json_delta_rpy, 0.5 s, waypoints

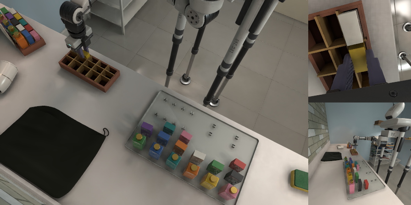R 618 -315 63, 1 -1 -100, -98 -19 0, 21. Base. Camera 940 339 901, -37 -28 -89, -67 74 5

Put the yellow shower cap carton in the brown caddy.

{"arm": {"position": {"x": 0.0, "y": 0.0, "z": 3.5}, "grip": 0.30}, "base": {"forward": 0.0, "left": -0.2, "turn_left": 0.0}}
